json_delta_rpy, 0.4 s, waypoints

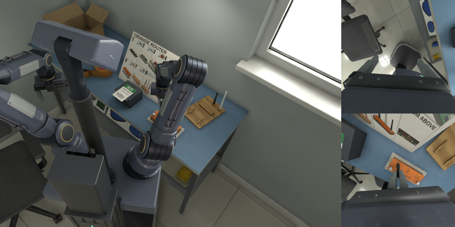R 399 -183 131, 1 1 -100, 5 -100 -1, 7. L 279 299 213, 0 0 -100, 41 -91 0, 110. Base. Camera -443 -239 1119, 62 0 -79, 11 -99 8

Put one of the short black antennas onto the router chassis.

{"right": {"position": {"x": 2.2, "y": -1.8, "z": -1.2}, "rotation": {"roll": -0.2, "pitch": 0.3, "yaw": 0.1}, "grip": 0.00}, "left": {"position": {"x": -0.1, "y": 0.0, "z": 0.4}}}
